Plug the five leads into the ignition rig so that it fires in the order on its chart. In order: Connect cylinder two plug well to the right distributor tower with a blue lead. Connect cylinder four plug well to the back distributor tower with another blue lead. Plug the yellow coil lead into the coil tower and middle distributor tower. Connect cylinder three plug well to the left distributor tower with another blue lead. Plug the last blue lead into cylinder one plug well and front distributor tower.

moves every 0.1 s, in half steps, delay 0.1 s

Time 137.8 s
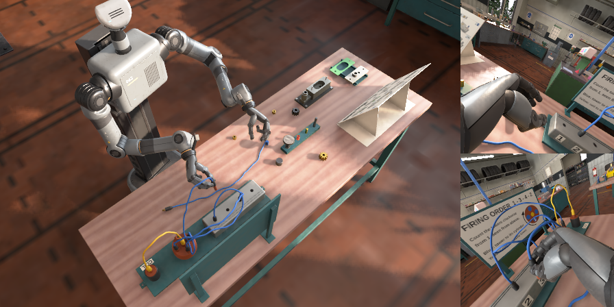C556 R474810421580546460457498410007t514532624i524557626m506555625r486543556e365821476 L525803474482545413402500521027t517475624i525431625m506431625r487459567e471800601

R524520463499528502500t505521494i499487496m500492496e555480460 L504498483500508500500
R532520456500520500500e551478459 L503500484502508501500
R538518456500510500500i499487495e544480467 L502500486502508501500
R535512462500504500500t505523492i499486494m500491495 L502498489500506500500
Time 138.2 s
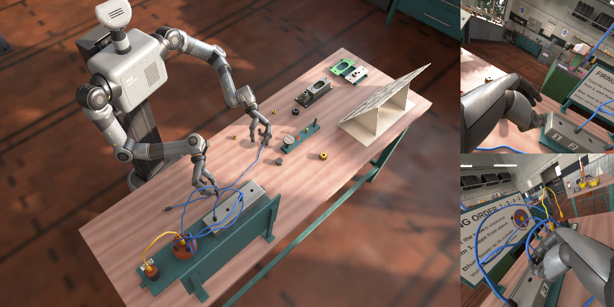C556 R479814413570545444439497421008t514532624i524558626m506555625r486543556e376818468 L526804470475546414404500528027t517475624i525431625m506431625r487459567e476796599

R529510469t505525491i499485494m500490495 L502498491500506500500
R521508476500502500500t505528490i499484494m500489494 L501500493500506500500
R514508483t505521493i499487495m500492496 L501500493
R509504492
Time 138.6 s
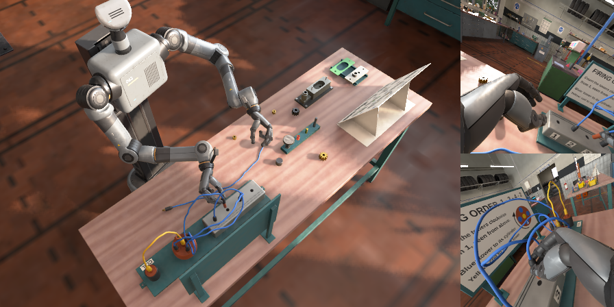C556 R486816406568545442437497423007t513532624i524557626m506555625r486543556e384814465 L526803468471546416405500532027t517475624i525431625m506431625r487459567e479793598

hold
hold
hold
hold
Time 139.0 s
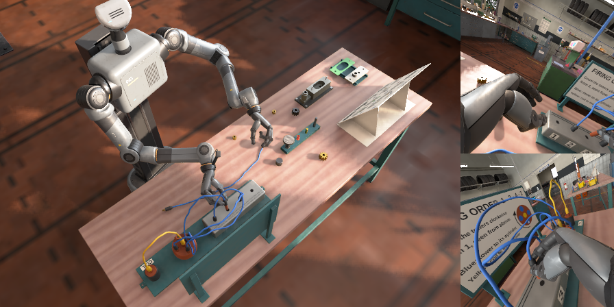C556 R487817405568545442437497423008t514532624i524557626m506555625r486543556e385814465 L526803467471546416405500532027t517475624i525431625m506431625r487459567e479793598

R503498497506500505500
R507494495509500511500
R510492498512500513500
R511494499514500515500e523484488
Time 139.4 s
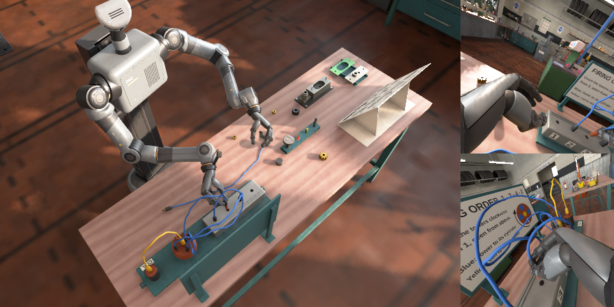C556 R487817404566550444437497423008t514532624i524557626m506555625r486543556e386813465 L526803467471546416405500532027t517475624i525431625m506431625r487459567e479793598

R510492498510500513500e520482480
R505494497507500511500t505522493e514486483
Rt505521494
R500498500502500501500
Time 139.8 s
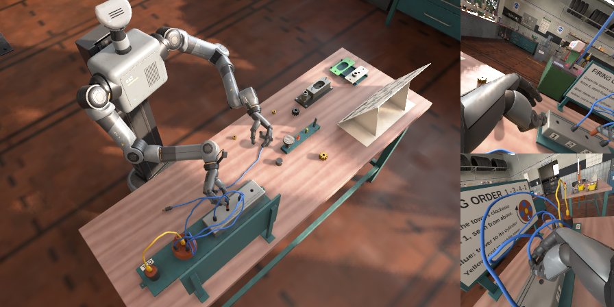C556 R489816404561560448437497422008t514532624i524557626m506555625r486543556e391810462 L526804467471546416405500532027t517475624i525431625m506431625r487459567e479793598

hold
hold
hold
hold
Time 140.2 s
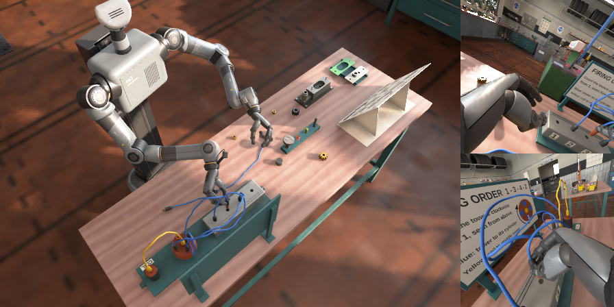C556 R489816404561561449437497422008t514532624i524557626m506555625r486543556e391809462 L526803467471546416405500532027t517475624i525431625m506431625r487459567e479793598

R500500497
hold
R498500499
hold
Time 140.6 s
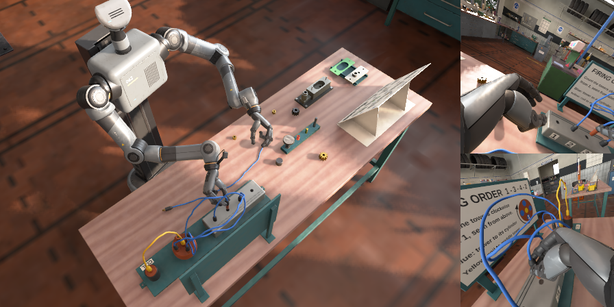C556 R489816404561561449437497422008t514532624i524557626m506555625r486543556e391809461 L526803467471546416405500532027t517475624i525431625m506431625r487459567e479793598

hold
hold
R500508500
R499516502
R500520503501500498500
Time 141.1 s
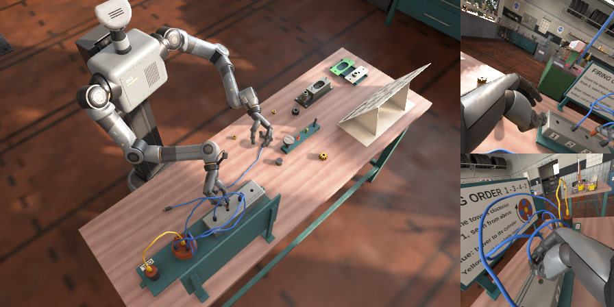C556 R489817404561561449437497422008t514532624i524557626m506555625r486543556e391809462 L526803467471546416405500532027t517475624i525431625m506431625r487459567e479793598

R502520501
R500516500
R497512500
R499510502
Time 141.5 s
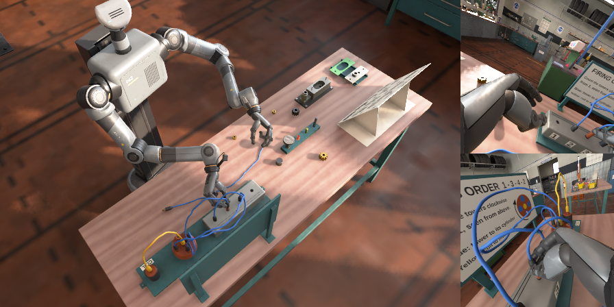C556 R489821404561561449437498422008t514532624i524557626m506555625r486543556e390810462 L526803467471546416405500532027t517475624i525431625m506431625r487459567e479793598

R500508500
R500506500
R500504500
hold
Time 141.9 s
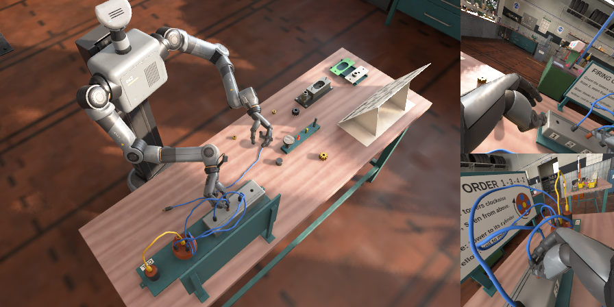C556 R489823404561561449437498422008t514531624i524557626m506555625r486543556e390810463 L526803467471546416405500532027t517475624i525431625m506431625r487459567e479793598

hold
hold
R500504500t504521493i499488496
R500510500
R497512500
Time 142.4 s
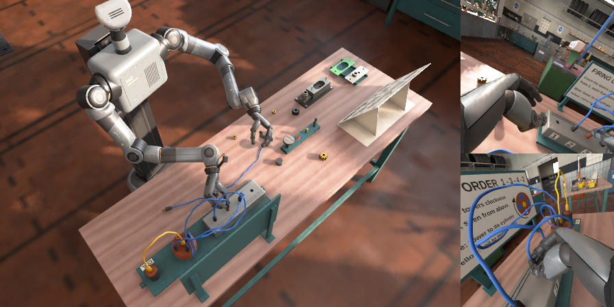C556 R489823404561561449437498422008t513532624i524558626m506555625r486543556e390810463 L526803467471546416405500532027t517475624i525431625m506431625r487459567e479793598

R497514500
R500514500
R500516500t504522493i499486495
R500516500t505524491i499485494m500490495
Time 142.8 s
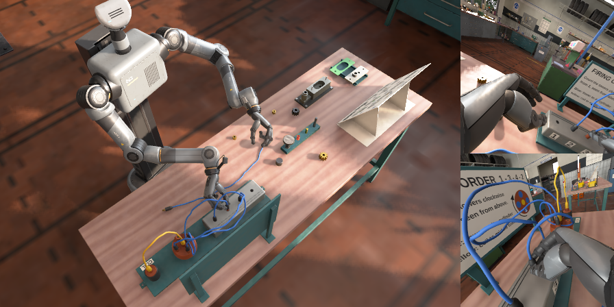C556 R489826404561560449437498422008t513532624i524558626m506555625r486543556e390811463 L526803468471546416405500532027t517475624i525431625m506431625r487459567e479793598

R500514500t505526490i499484494m500489494
R498512499t505527490
L501500498
hold
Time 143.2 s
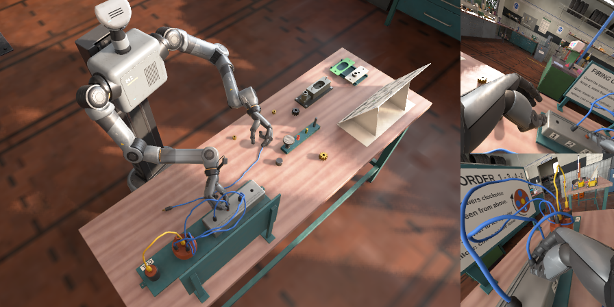C556 R489827404562560449437498422007t514532624i524558626m506555625r486543556e389811463 L526803468471546416405500532027t517475624i525431625m506431625r487459567e479793598

hold
R501504498t503520493i499487495m500491495
R501500498t501507499i500496499m500497499
Rt500499500i500501500m500501500
R500500500t500499500i500501500m500502500
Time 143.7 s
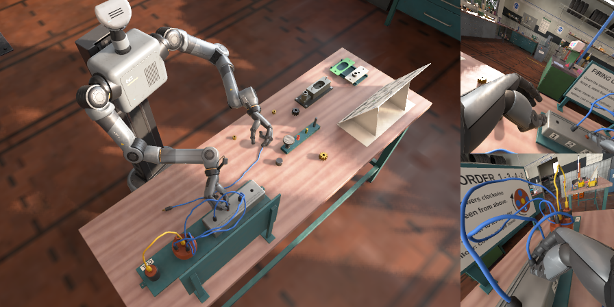C556 R489827404561560449437498422008t514532624i524558626m506555625r486543556e390811463 L526803468471546416405500532027t517475624i525431625m506431625r487459567e479793598

Rt500499500i500502500m500503500
R501498498t500498500i500502500m500503500
R501494498t501495499i501506499m500507500r500499502
R503490497t502493499i501508499m500509500r500499505
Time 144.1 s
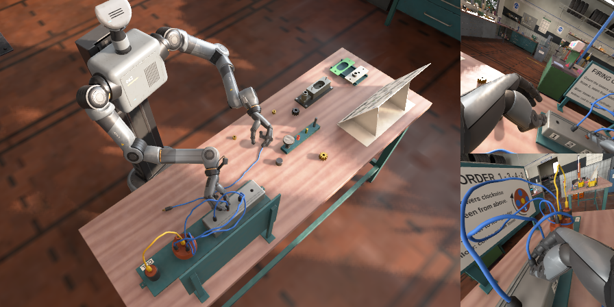C556 R489827404561561449437498422013t513530624i525561626m506558625r486543556e390811463 L526803467471546416405500532027t517475624i525431625m506431625r487459567e480793598

R505488497t503496500i501505499r500499505
R507486498t502501500r500499505
R507488498r500499505
R504490498i500499500r500499504
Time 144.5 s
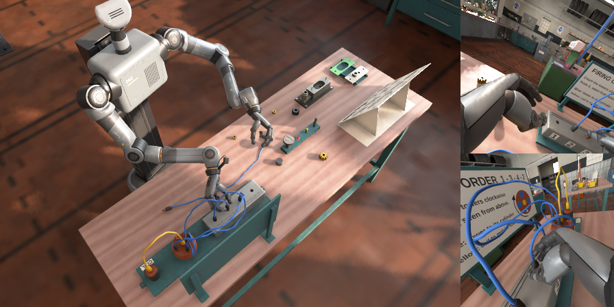C556 R490825404561561449437498422025t516525624i525567625m506566625r487542562e391810463 L526803467471546416405500532027t517475624i525431625m506431625r487459567e480793598

R501494498r500499503
hold
hold
Rt500503500i500496500m500496500
Rt500505500i499494500m500494500
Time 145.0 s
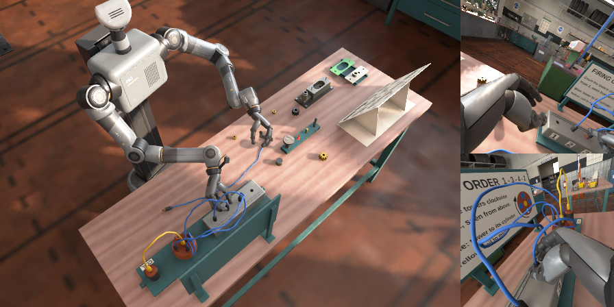C556 R491824403561561449437498422023t516527624i525566625m506566625r487540566e392810463 L526803467471546416405500532027t517475624i525431625m506431625r487459567e480793598

Rt500505500i499493500m500494500
R500502500t500505500i499493499m500494499
Rt500505500i499493499m500494499
R500500500t501500500i499494500m500499500
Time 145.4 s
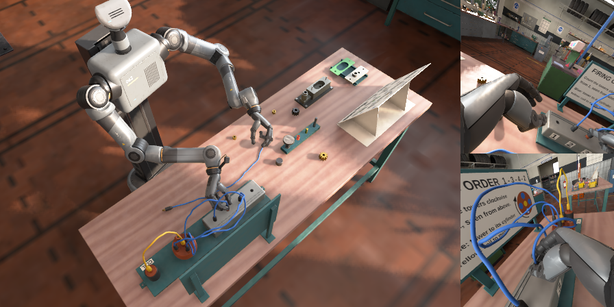C556 R491824403561561449437498422011t517532624i525558625m506560625r487540566e392810463 L526803467471546416405500532027t517475624i525431625m506431625r487459567e479793598

Ri500495500m500500499
Rt501508498i500498499m500495498
Rt502520493i500494496m500489495r500500498
Rt502524491i499492495m500487494r500500497
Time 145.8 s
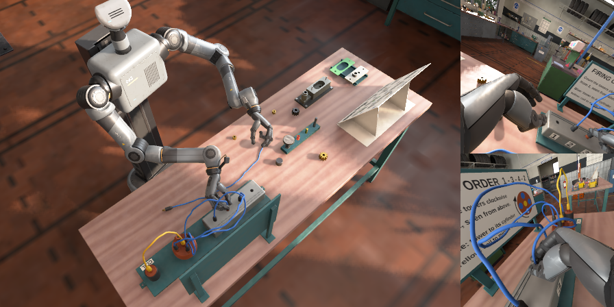C556 R491824403561561449437498422007t517532624i524553625m506559625r487540566e392810463 L526803467471546416405500532027t517475624i525431625m506431625r487459567e480793598

Rm500488495
Rt502523491i499492496m500487494r500500497
Rt503526489i499490496m500486493r500500497
R499502502t503528487i499489495m500484492r500500497
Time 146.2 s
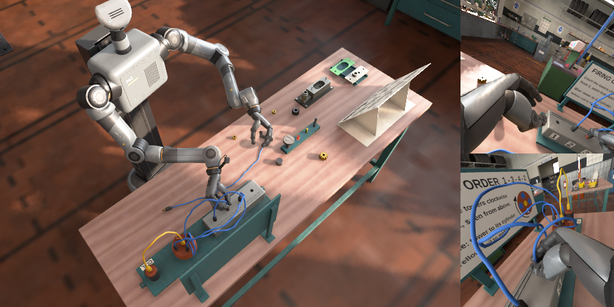C556 R491824403561561449437498422003t517536623i524552623m506559625r487540563e392810463 L526803467471546416405500532027t517475624i525431625m506431625r487459567e480793598

Rt503529487i499488495m500483492r500500497
hold
R498504499r500501497
R498508499
R498512499
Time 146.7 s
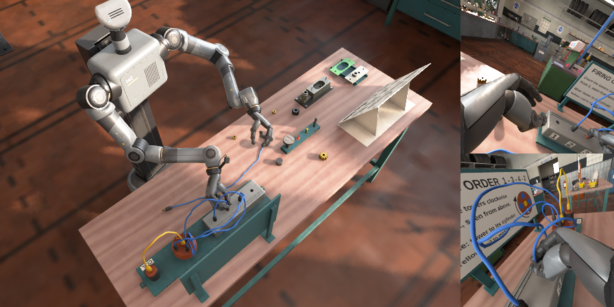C556 R491824403561560449437498422003t517536623i524552623m506559625r487541559e392810463 L526803467471546416405500532027t517475624i525431625m506431625r487459567e480793598

R498520499r500501499
R498526499
R500528497e498500496
R500528497
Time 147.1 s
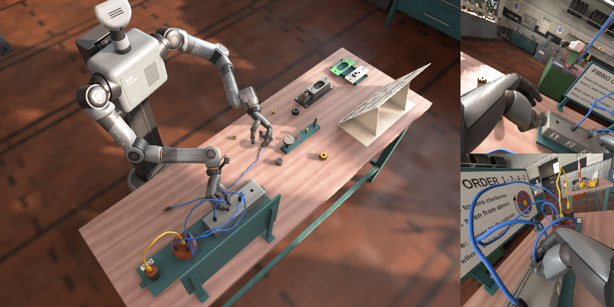C556 R491825403562560449437498422003t517536623i524552623m506559625r487542557e391810463 L526803468471546416405500532027t517475624i525431625m506431625r487459567e479793598

R500528497
R500526497
R500532497
R500534497
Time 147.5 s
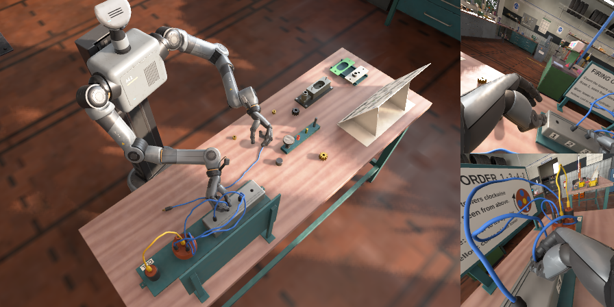C556 R491827403562559448437498422003t518536623i524552623m506559625r487542557e391810462 L526803468471546416405500532027t517475624i525431625m506431625r487459567e479793598

R498536496
hold
hold
R500524494t502526489i499491496m500486494 L506506500504500498500t500502500i500498500m500498500
R500514494t500511496i500502499m500496497r500499504 L507506504508500497500
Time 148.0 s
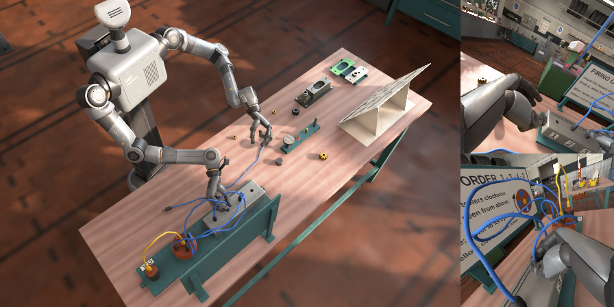C556 R491827403562559448437497422003t518536623i524552623m506559625r487542557e391810462 L526803468471546416405500532027t517475624i525431625m506431625r487459567e479793598

R500508497t499493500i501513501m500508500r500498508 L508506507511500496500t500502500
R500502497t499487501i502518502m500511500r500500507 L506506508514500493500
R498498496t498484501i502517501m500511500r500500506 L505506512518500492500
R497494497i501508500m500506500r500500503 L504504514519500493500
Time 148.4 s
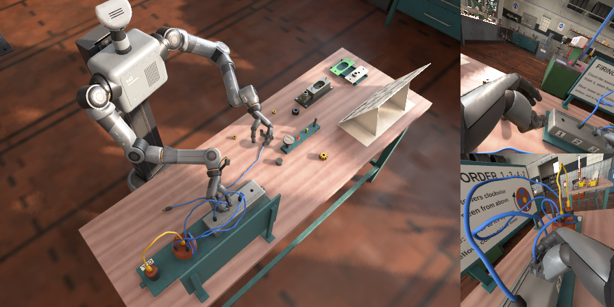C556 R491828403561561449437498422017t518531623i525563624m506566624r487541564e391810463 L527805470473553420405501532031t517477624i526429625m506429625r487459567e481791599

R490496505t500497500m500502500r500499502 L506506518521500491500
R485496514 L507508522522498490500
R483494520 L507508522522498490500
R476492525t500501500 L507508522522500490500
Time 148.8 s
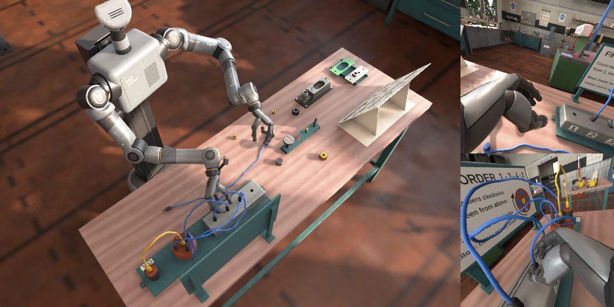C556 R490827404561561449437498422033t517522624i526572624m506572624r487540567e390811463 L529807474478567429405502532032t517477624i526429625m506429625r487459567e483786601

R464488535 L507508522523500488500e515472505
R454484545500500503500e460522513 L507508519523498488500
R444478550502498507500e452520509 L507508519522498490500
R438478547502494513500e445514490 L504510520523500491500
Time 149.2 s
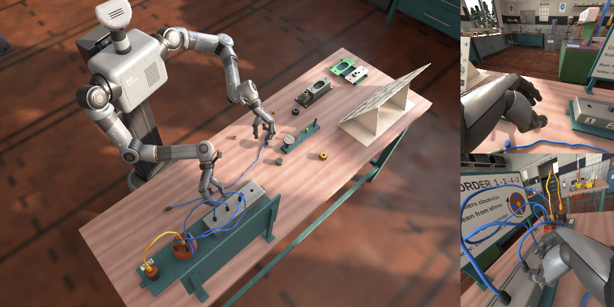C556 R482824412561561449437498422032t517522624i526572624m506572624r487540567e383815466 L531809479485580441405505531032t517477624i526429625m506429625r487459567e486781601

R439484532502490523500e449508480 L506508521525500490500
R444490516502486528500 L507510519523498488500
R451494505504484532500e466506497 L508510518522498490500
R455496501504484532500e473504498 L507510519523500491500
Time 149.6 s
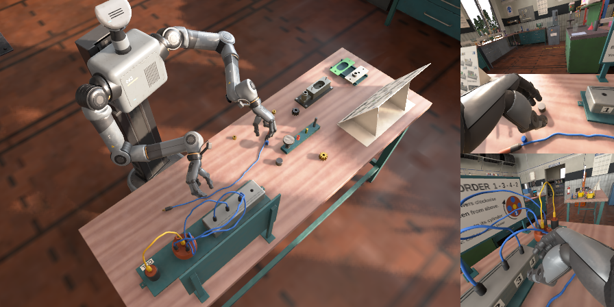C556 R468821419555570455444490418032t517522624i526572624m506572624r487540567e372817464 L532812484492590456405507532032t517477624i526429625m506429625r487459567e488777601

R460496497504486532500e477500490 L506510521525500490500
R461498496504486532500e479496485 L506512521523498488500
R461500493504484532500 L507510519522498490500
R461500493504484532500 L506512518522498490500
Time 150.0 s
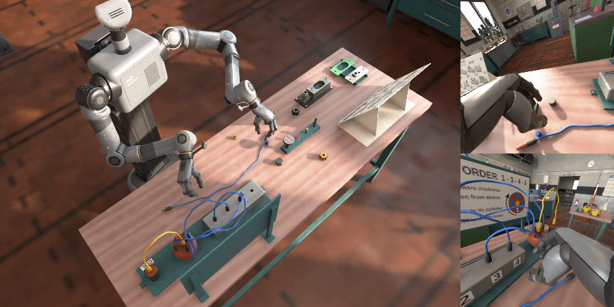C556 R459820419540584463458481411032t517522624i526572624m506572624r487540567e366817462 L534814489500596473406509532032t517477624i526429625m506429625r487459567e490775599

R464500493505486531500 L506510518522500490500
R465500491505486531500 L507512519523500491500
R465500491502484531500 L507514519525498490500
R465502491502484531500 L506514518523498488500
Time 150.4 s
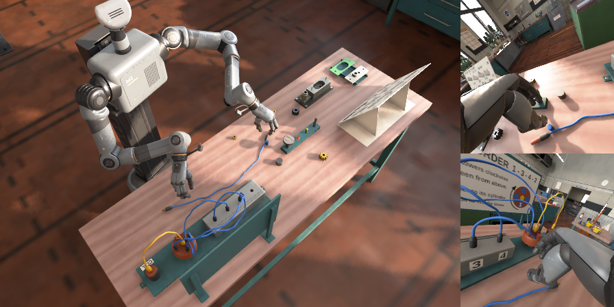C556 R450821418523592469474475407032t517522624i526572624m506572624r487540567e362816458 L536817494507599490406510533032t517477624i526429625m506429625r487459567e491774597

R467502490504486532500 L506514518522500490500
R467502490505486531500 L506516518522500490500
R467504493505484531500e482486474 L506518518522498490500
R467506493504484532500 L507518516523498488500
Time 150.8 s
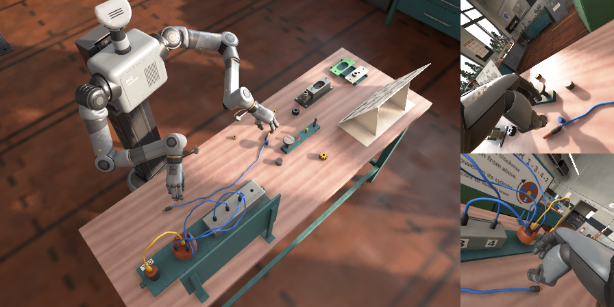C556 R441821416503596473492474404032t517522624i526572624m506572624r487540567e358814454 L538820499516598507407512534032t517477624i526429625m506429625r487459567e492774594

R468508491502484531500 L507520516525498490500
R467510493504486532500 L504524517523498491500
R467512493505486531500 L504530517522500490500e503502484
R470516492504486530500 L504534514519500490500
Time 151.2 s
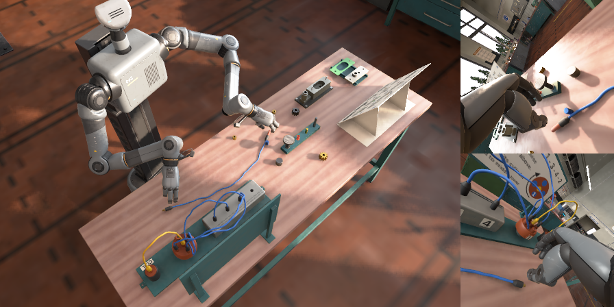C556 R433823414482595475510477403032t517522624i526572624m506572624r487540567e354811449 L540825503523594525407514535032t517477624i526429625m506429625r487459567e492775590

R471526494504486530500 L503536508514500493500
R475536495503486527500 L500536503508500497500
R486544498503490518500 L500532500504500498500
R494544498502496510500 L500526500504500498500
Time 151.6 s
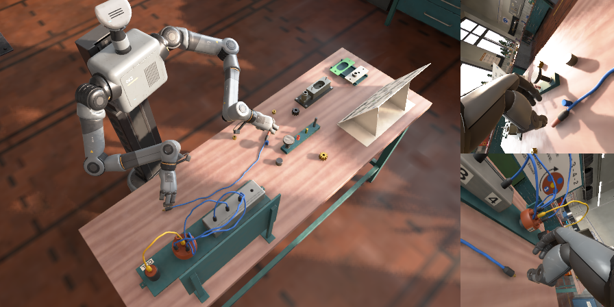C556 R427829413465590475525483405032t517522624i526572624m506572624r487540567e349809446 L540833505528589535408514536032t517477624i526429625m506429625r487459567e492777587

R500534500500498506500 L497522500
R502526501 L499516502
R500514500 L500508500
R500504500500500500500
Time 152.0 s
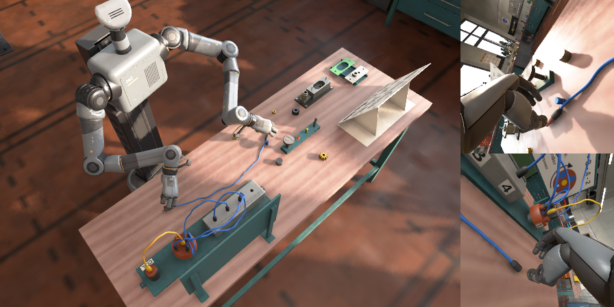C556 R426837413460588474528485405032t517522624i526572624m506572624r487540567e349810447 L540838505529588537408514537032t517477624i526429625m506429625r487459567e491780585

hold
hold
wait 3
R502498501
hold
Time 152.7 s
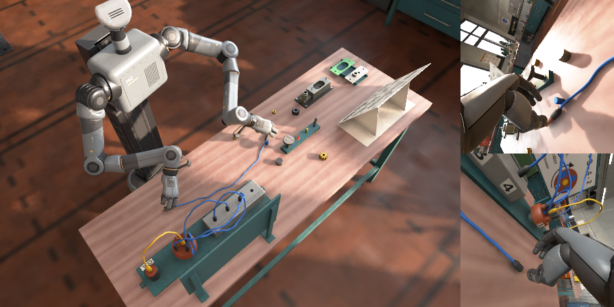C556 R426837413460588474528485405032t517522624i526572624m506572624r487540567e349810447 L540838505529588537408515537032t517477624i526429625m506429625r487459567e491780585

hold
hold
R497512500500498500500t500495500i500505500m500505500e493496496 L502510504501500498500t500505500i500495500m500495500
R496526502e489498498 L503522508t500506500i501494500m500494500
R496534502500498500500 L502530510
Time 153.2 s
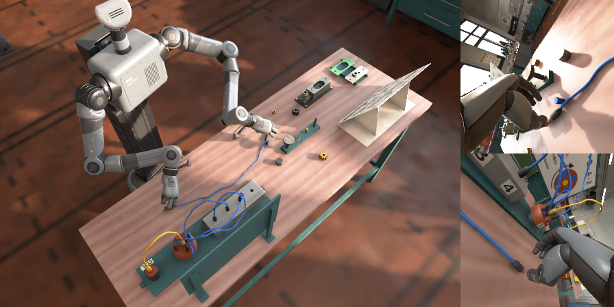C556 R426838413460588474529485405034t517522624i526573624m506573624r487540567e348810447 L541839506529588537408515537034t517478624i526428625m506428625r487459567e491780585

R497538500t500498500 L501532508t500502500
R497534500 L500532506
R499528502 L500528503
R499520502 L500520500
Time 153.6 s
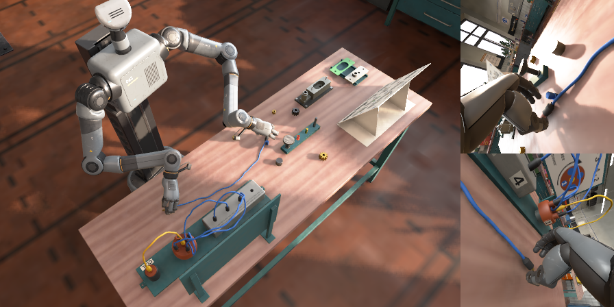C556 R425846413460588474530485406042t517518624i526576624m506577624r487540567e347810448 L541846508529588538408515537043t517483624i526423625m506423625r487459567e490783585

R500512500 L500512500
R500508500 L500508500
R500508500 L500510500
Le503496497
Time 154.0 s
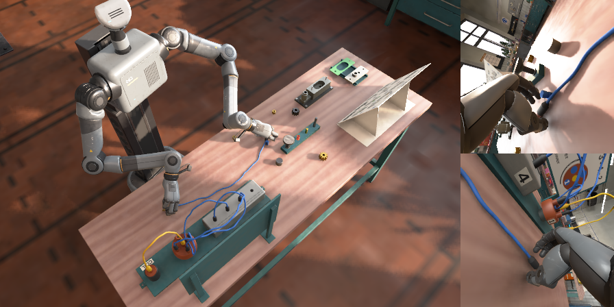C556 R425849413461588474530485406042t516518624i526576624m506577624r487540567e347811449 L541848507529588537408515537043t516483623i526423625m506423625r487459567e489784585

Rt501499500
R500506497500498500500 Lt503501501
Rt502498500
hold
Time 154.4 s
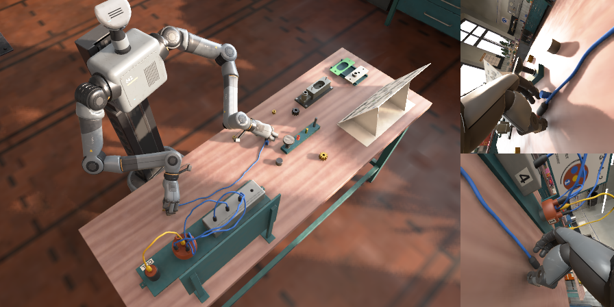C556 R426849413461588474530485406042t515518623i526576624m506577624r487540567e347811449 L541849507529588537408515537043t515483623i526423625m506423625r487459567e490783584

R498506499t502502500i500498500m500498500 Lt503497500i500504500m500504500
R498508499t501504500i500496500m500495500 L500506503t502495500i499506500m500506500
Ri500496500 Li499506500m500506500
Ri500496500m500495500 Lt502495500i499507500m500506500
